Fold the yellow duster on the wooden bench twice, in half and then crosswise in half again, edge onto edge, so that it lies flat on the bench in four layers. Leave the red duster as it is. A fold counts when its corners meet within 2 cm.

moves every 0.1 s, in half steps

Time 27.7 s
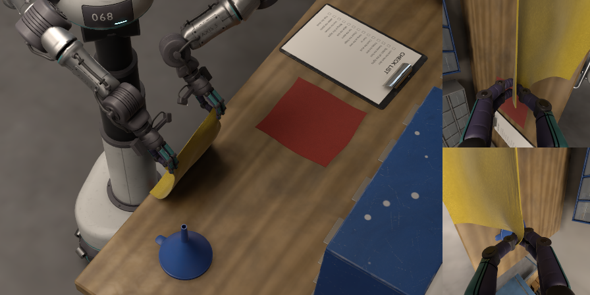C554 R474817465552578465564437456000t500500596i508504598m492505598e411762514 L499817500552578465436563544000t500502597i508493598m492493598e519761544

R543572472492500491500 L541576471493500490500
R535578476493500490500 L535580476494500491500
R519550484 L519550487496500495500
R505516494 L505516496
hold
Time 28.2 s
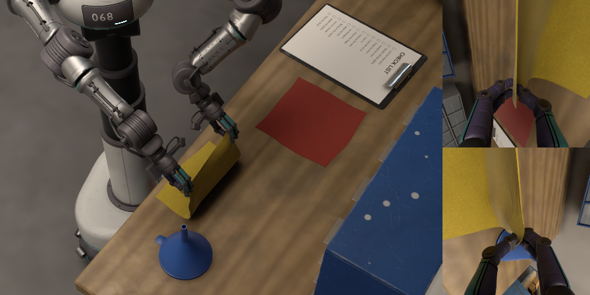C554 R481830461556574462561433458000t500500596i508504598m492504598e419783515 L505830496556574462439567542000t500502597i508493598m492493598e518769541

hold
hold
hold
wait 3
R487514511495500494500 L490514510495500494500
R473530523489500487500 L480530520489500487500
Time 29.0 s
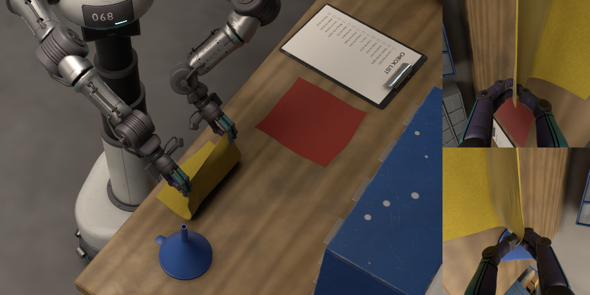C554 R479832462558571460559429460000t500500596i508504598m492504598e417781514 L503832497558571460441570540000t500502597i508493598m492493598e517769540

R463538530489500482500 L474540525487502483500
R457544535487500478500 L471546529485500479500
R456548537487500478500 L470548530487500478500e459554465
R459548532487500481500 L474548525487500481500
R469542525489500485500 L480542520491500486500
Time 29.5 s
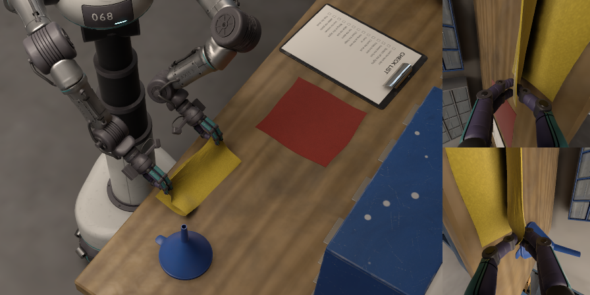C554 R468844471570554453544416470000t500500596i508504598m492504597e412776512 L496844504569554452456584530000t500502597i508493598m492493598e507782531

R481532516493500490500 L487532515493500490500
R488520509496500495500 L493520510
L496508505
R500500500
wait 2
R501496498t500513492i500488493m500488494 L503496500t500486491i500512494m500512494
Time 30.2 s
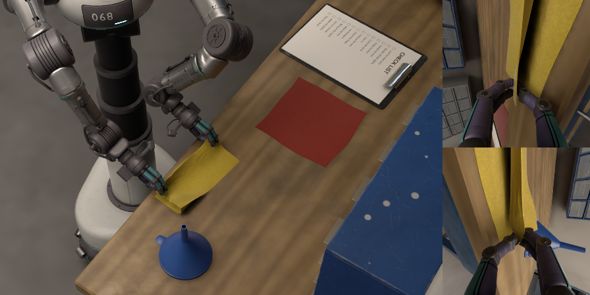C554 R466848473571550451541414472000t500500596i508504598m492504597e411779511 L494848506571550451458586528000t500502597i508493598m492493598e503787529

R501494498t500500498i500499498m500499498 L503494500t500498497i500502498m500502498
R500492497t500482501i500515500m500515500 L503492502t500516500i500488500m500488500
R498492493t500474500i500522499m500522500 L505492506t500524499i500481499m500481499
R493492490t500473499i500522498m500523499 L508492513t500525499i500480499m500480499
R487492488t500484499i500514499m500514499 L507492518t500515499i500487499m500487499
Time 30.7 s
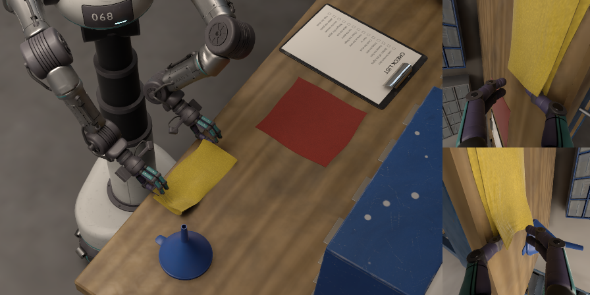C554 R465846471571550451542414472030t500479597i508520597m492520597e410778511 L495846507571551451458586528031t500521596i508479597m492479597e504786530

R482488487t500493499m500506499 L506490522i500494500m500495500
R475486489505504496500t500496500i500501500 L505486526502500501500
R470486500532524474500 L503476517509500512500
R465488514563544452500 L498470503517500525500
R465490521575552441500t500501500 L496472495522500531500
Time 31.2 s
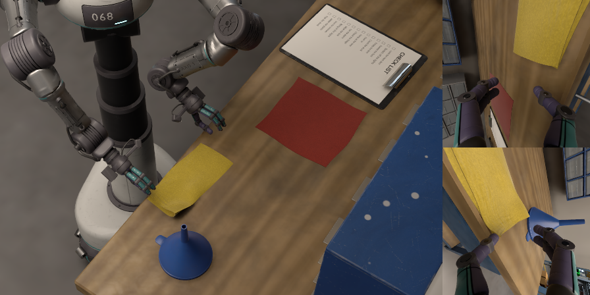C554 R458843471572549451518418445043t500472596i508526597m492526596e399776508 L496841511566560455450580534042t500527596i508473597m492474597e510780533

R469490522578554441500 L497474488524500532500
R475492524579552439500 L497478480524498532500
R478494523579552439500 L495482474522498534500e529482529
R479496525579550439500 L494486468521500533500
R484498525579548439500 L494488464522500531500
